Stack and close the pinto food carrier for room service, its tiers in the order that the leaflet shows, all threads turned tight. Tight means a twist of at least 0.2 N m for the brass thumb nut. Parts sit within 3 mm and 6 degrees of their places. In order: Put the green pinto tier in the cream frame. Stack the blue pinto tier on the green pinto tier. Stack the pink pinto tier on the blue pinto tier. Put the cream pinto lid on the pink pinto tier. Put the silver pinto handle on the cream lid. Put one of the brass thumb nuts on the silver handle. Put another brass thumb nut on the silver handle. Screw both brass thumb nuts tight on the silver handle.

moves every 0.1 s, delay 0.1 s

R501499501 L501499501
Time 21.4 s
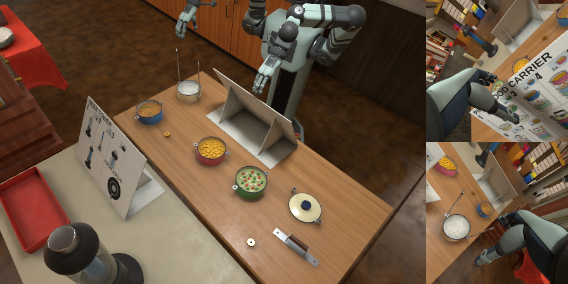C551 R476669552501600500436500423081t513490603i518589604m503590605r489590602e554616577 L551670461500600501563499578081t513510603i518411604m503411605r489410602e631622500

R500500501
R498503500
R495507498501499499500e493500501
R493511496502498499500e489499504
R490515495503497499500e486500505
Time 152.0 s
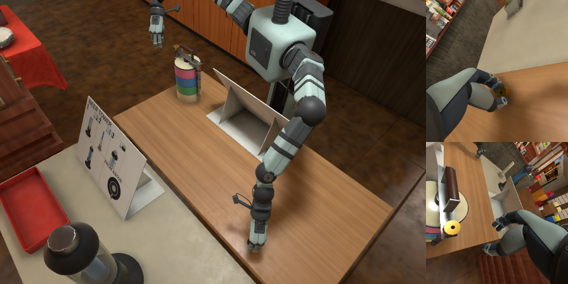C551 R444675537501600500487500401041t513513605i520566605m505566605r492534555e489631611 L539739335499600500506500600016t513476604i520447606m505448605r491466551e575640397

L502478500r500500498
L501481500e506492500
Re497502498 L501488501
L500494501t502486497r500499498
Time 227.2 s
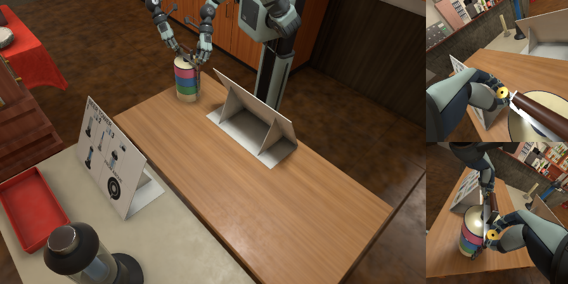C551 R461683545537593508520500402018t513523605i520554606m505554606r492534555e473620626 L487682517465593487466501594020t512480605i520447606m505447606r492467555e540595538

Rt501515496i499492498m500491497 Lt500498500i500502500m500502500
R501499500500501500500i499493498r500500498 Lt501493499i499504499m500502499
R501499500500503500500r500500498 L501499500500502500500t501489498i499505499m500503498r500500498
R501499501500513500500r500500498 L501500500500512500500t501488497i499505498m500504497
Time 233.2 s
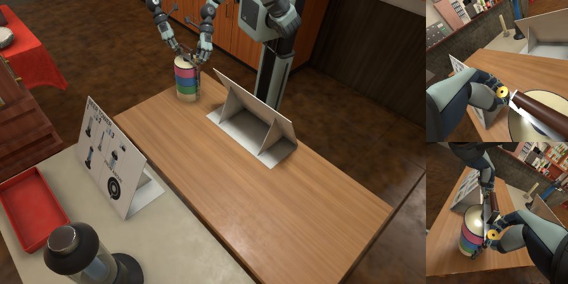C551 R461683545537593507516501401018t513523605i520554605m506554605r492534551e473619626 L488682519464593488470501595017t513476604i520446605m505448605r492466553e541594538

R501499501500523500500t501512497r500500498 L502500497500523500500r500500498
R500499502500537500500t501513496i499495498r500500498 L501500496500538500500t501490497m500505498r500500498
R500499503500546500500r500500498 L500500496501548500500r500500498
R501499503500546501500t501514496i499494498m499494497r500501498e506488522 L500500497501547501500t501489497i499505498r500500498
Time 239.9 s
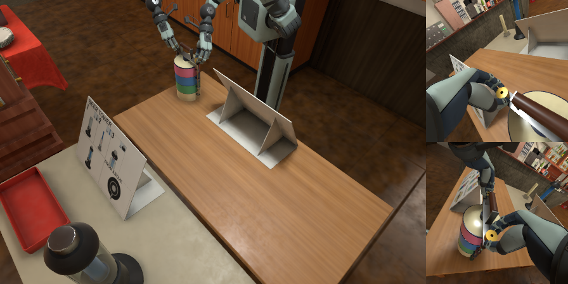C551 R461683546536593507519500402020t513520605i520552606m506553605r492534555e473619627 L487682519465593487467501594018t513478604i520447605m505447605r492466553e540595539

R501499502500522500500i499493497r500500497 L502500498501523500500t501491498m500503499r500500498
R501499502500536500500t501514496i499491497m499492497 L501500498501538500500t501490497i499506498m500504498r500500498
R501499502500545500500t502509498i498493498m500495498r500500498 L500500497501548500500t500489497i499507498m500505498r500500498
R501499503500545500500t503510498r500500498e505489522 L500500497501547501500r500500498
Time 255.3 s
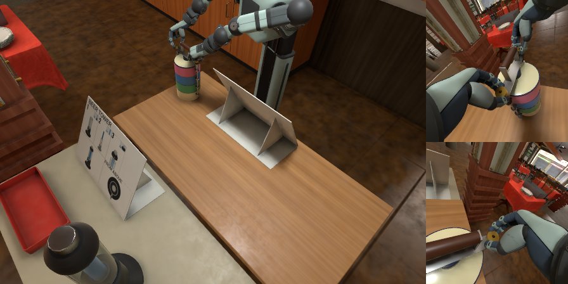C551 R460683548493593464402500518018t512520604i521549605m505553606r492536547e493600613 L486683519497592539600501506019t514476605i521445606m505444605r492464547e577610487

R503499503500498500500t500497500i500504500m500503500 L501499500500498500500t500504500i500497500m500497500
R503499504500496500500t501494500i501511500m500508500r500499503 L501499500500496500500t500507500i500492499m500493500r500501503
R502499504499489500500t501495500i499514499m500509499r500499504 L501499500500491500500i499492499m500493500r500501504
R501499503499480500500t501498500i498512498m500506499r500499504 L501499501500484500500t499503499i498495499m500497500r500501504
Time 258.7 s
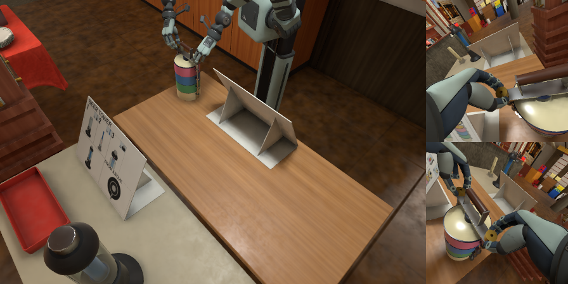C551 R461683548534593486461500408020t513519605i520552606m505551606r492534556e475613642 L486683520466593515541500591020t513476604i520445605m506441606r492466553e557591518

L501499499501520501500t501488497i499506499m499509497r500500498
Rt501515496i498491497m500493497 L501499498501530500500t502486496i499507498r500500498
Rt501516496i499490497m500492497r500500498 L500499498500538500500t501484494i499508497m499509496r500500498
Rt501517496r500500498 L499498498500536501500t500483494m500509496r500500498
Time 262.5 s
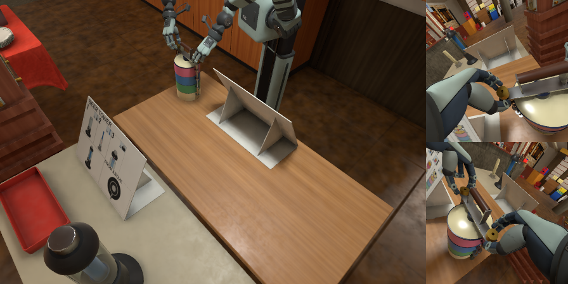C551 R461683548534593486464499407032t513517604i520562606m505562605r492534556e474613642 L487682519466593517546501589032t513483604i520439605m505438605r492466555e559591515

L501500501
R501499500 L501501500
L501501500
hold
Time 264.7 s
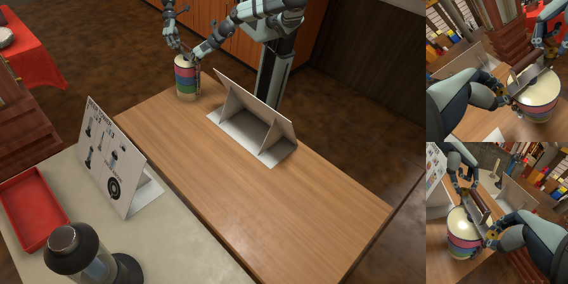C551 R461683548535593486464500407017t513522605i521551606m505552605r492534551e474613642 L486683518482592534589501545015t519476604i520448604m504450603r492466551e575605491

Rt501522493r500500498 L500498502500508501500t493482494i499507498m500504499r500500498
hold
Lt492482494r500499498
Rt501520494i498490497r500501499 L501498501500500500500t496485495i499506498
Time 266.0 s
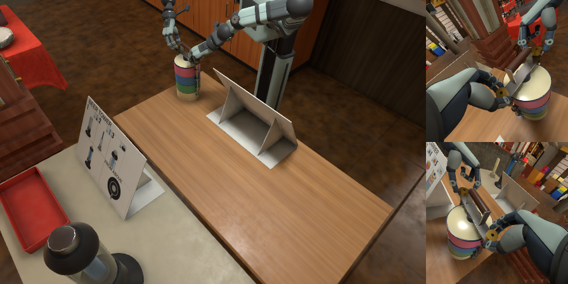C551 R461683548535593487464500407030t513516605i521558606m505559605r492534550e474613642 L486682518485592536593501536028t517482604i520441605m504442604r492466550e576606490

R500499502t500501499i499504499 L503500502500482500500t496501500i500498500m501497501r500500504e490490510
R500499502500499500500r500500503e497505500 L503500503500472499500r500500503e480485518
Rt500501500r500500502e497505500 L503500503500464499500t498499500r500500502e467486524
R500500502500499500500 L502500503499464500500i500499500e460485531
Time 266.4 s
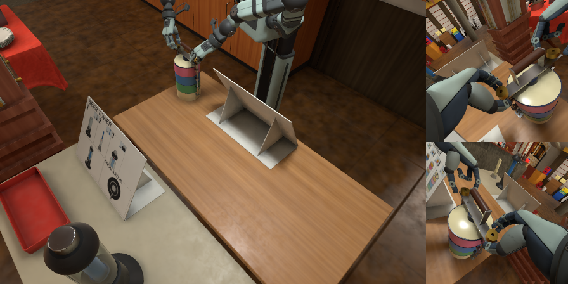C551 R461683548535593488466501406032t513517604i520562605m505561605r492534555e474614642 L487683519473592528572500569032t513483604i520439605m505438605r492467555e569600497

L501499503499469500500
Ri500499500 L501499502499479500500
R502499500 L501499501500490500500
hold
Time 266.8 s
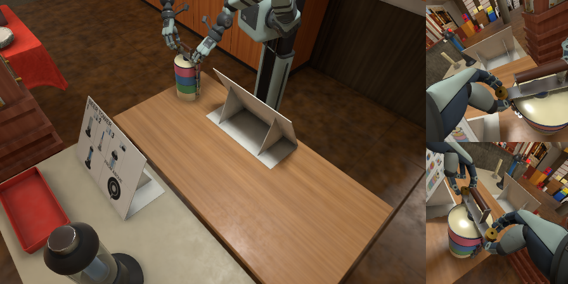C551 R461683549535593488467500406032t513517604i520562605m505561605r492534555e474614642 L486682520466592517546501589032t513483604i520438605m505439605r492466555e558595510

L502500499
hold
hold
R501500501499500501500t500501500m500499500 Lt500499500m500501500
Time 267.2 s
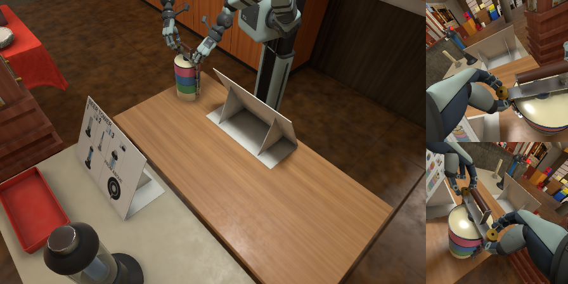C551 R461683548535593488467501406032t513517604i520561605m505561605r492534555e474614642 L486682519466592517546501589032t513483604i520438605m505439605r492466555e558595510

R502500500t500505500i500496500m500495500 L501500500t500495500i500503500m500505500
R502499499 L502500498
R501499498i500496500m500495500 L501499498t500496500i500503500m500505500
Rt499504500i500496500m500495500 Lt500496500i500503501m500499500
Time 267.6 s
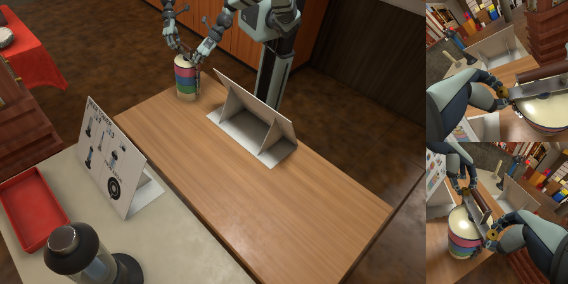C551 R461683548535593487467500406024t513520605i520557605m505556605r492534555e474614642 L486683518466592517546501589024t513479604i520442605m505443606r492466555e558595509

Rt500499500i500496500m500495500 L501499500t500496500i500503501
R501499500i500496500m500495500 Lt500501500i500504500
Rt500499500i500496501m501500500 Li500506500
Ri500496501 Li500506500
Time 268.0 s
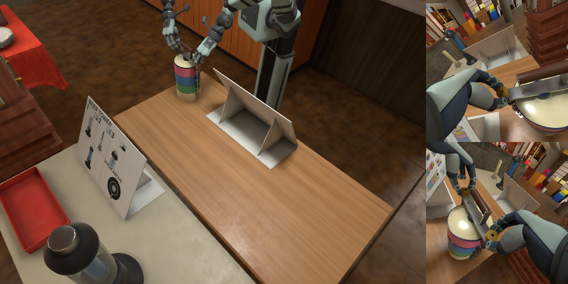C551 R461683547535593487467499406022t513519605i520553605m505553606r492534555e474614641 L486683518466592517546501589023t513479605i520445606m505441605r492466555e558595509

R501500500500501500500i500495500 Li500504500
R501499502500510500500i500493500 L501500501499501500500t501491499i500503499m500504499
R502499503500521500500t500507499i499496499m499497499 Lt501484496i499506497m500508498r500500498
R502499503500533500500t501514497i498494497m499494498r500500498 L501499501500500500500t502479493i498509496m500510496
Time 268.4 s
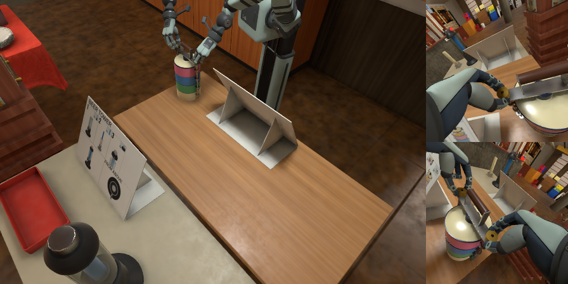C551 R461683547532593482452500412019t513519605i521550607m506553605r492534555e475613643 L486683518466593517547501588019t513477605i520447606m505444605r492466555e558595509

R502500504500541500500t501517496i498492496m499492497 Li498510496m500507497r500500497
R501499504499537500500t502516496i498490496m500491497r500500497 Lt502481494i498513496
R500499503499528501500t504516495i498490496m499489495 Lr500500498
R499499503500515501500t506517495m499488494r500500498 Lt501483494r500500498
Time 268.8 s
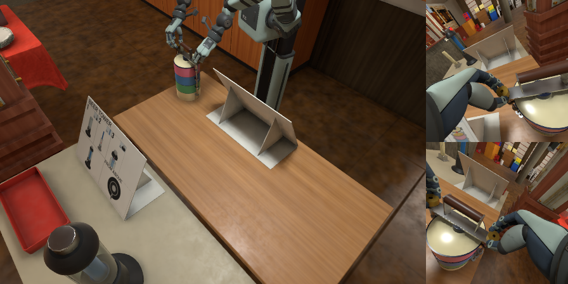C551 R462683547519593467414499448015t508523604i520548605m506554606r492534552e480606638 L486683518466592517547501588016t513475604i520446606m506447603r492466552e558595509

Rt508517495r500500498 Li498514495r500500498
Rm499487494r500500498
Lr500500498
Rt507513497i498493498m499490496r500500499 Lt501487496i498511497m499504499
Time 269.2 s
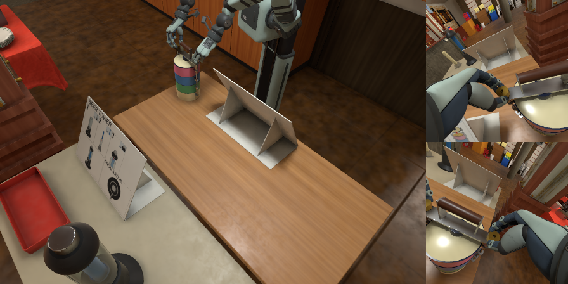C551 R462683548517593467413499451015t508524604i520548605m505554606r492534550e480605637 L486683518466592517547501588016t513475604i520446606m506447603r492466549e558595509

Rt502504499i499498499m500497499 Lt500496499i499504499m500501500r500499500
Rt500499500i500501500m501500500r500500501 Lt500501500i500499500m500499500r500500501
Rm500501500
Ri500501500 Lt500501500m500498500
Rt500499500m500501500 Li500499500m500498500
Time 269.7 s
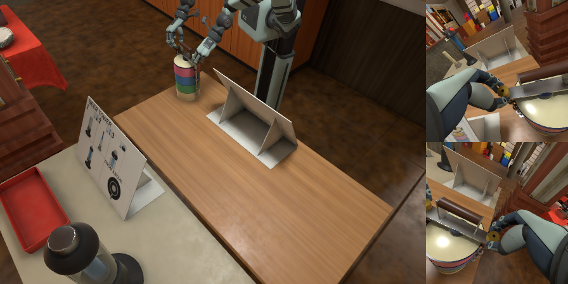C551 R462683548517593467412499452019t508521604i521551606m505556606r492534551e480605637 L486683518466592517547501588019t513477604i521444606m505446603r492466550e558595509

Rt500497500i500502500m500503500 Lt500503500i500497500m500496500
Rt502493500i499508499m500507499r500500501 Lt500506500i499492499m500493501r500500502
Rt503491500i499513498m500508499r500500503 Lt500507500m500492501r500500504
Rt503494500i499513499r500500504 Lm500494501r500500504
Rt503499500i500506500m500502500 Lt500503500i500499500m500497501r500500503
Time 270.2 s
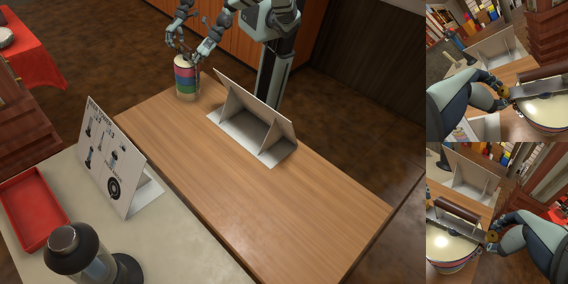C551 R461683548517593467412499452035t510514604i520560605m506563605r492534553e480605638 L486683518466593517547501588032t513483604i520437605m505438604r492466552e558595509

Ri500501501 Lr500500502
Rt501502501r500500501
hold
hold
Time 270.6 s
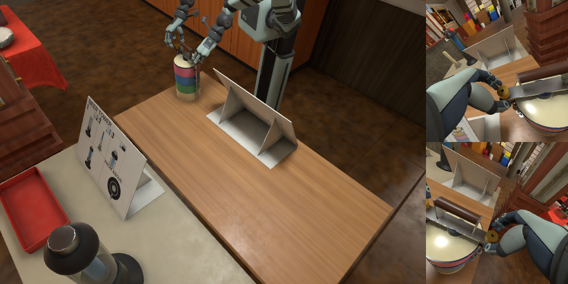C551 R461683548517593467412499452036t512515605i520564605m506564605r492534555e480605638 L486683518466592517547501588035t513485604i520436605m505436605r492466555e558595509

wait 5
R501498501 L501498501
R501493501 L502491500
R501487503501500500500 L504484498499501499500
R499481514504499502500 L512480489497506495500
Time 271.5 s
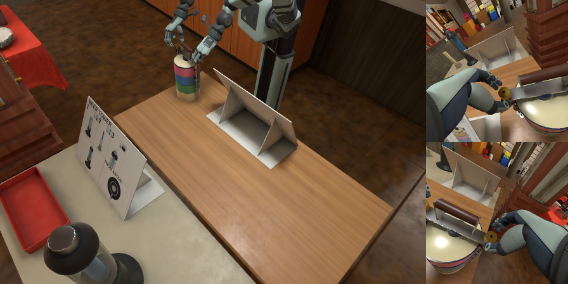C551 R461680549517593468412499452036t512515605i520564605m506564605r492534555e481604638 L487679518467593516547501588035t513485604i520436605m505436605r492466555e561594509

R497477527508499505500 L521479480495510491500
R496478535511498506500 L526479475494512490500e540504480
R495480539512497507500 L527481474493513490500e538508480
R493480541512497507500 L527482474492514490500e534514478
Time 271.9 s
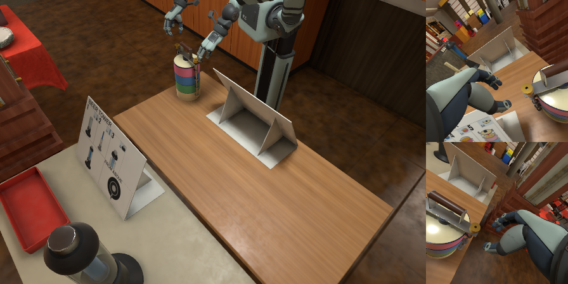C551 R459671563509598482414499449036t512515605i520564605m506564605r492534555e488597648 L497670507483598512562501578035t513485604i520437605m505437605r492466555e578595501

R494482538511498506500 L525483476492513490500e528519476
R495485533510498506500 L522485478493511492500e523516483
R496488527508498505500 L519487481493509493500e519508492
R497491519506499504500 L515490487494507495500
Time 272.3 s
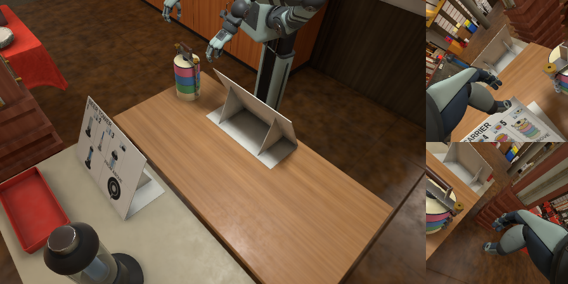C551 R456664578501600497416499446036t512515605i520564605m506564605r492534555e495593656 L508664496496600503575501566035t513485604i520437605m505437605r492466555e590601493

R499494512 L509494494497504497500
R499497506502500501500 L504497497
L501499500499501500500
hold
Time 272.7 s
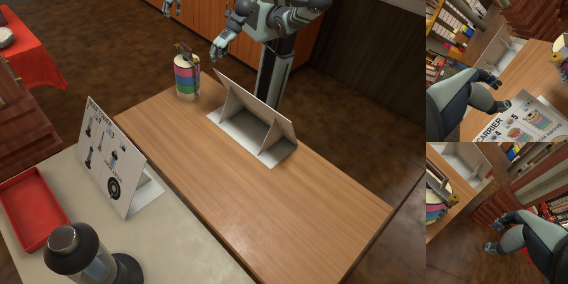C551 R455663581499600500416499446036t512515605i520564605m506564605r492534555e496593658 L510663494499600500578501563035t513485604i520437605m505437605r492466555e592602493

hold
L501499501
hold
hold
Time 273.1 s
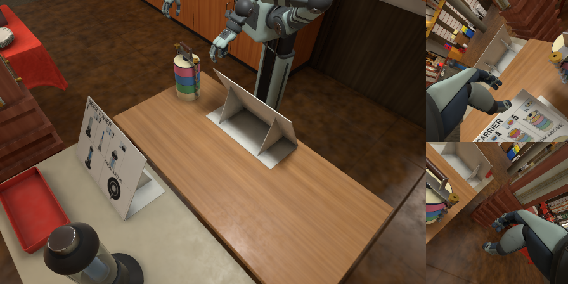C551 R455663581499600501416500446036t512515605i520564605m506564605r492534555e496593657 L510663494499600500578501563035t513485604i520437605m505437605r492466555e592602493

R501500501
hold
hold
hold
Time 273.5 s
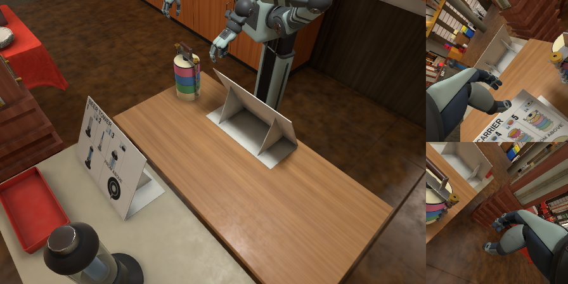C551 R455663581499600501416500446036t512515605i520564605m506564605r492534555e496593657 L510663494499600500578501563035t513485604i520437605m505437605r492466555e592602493

done
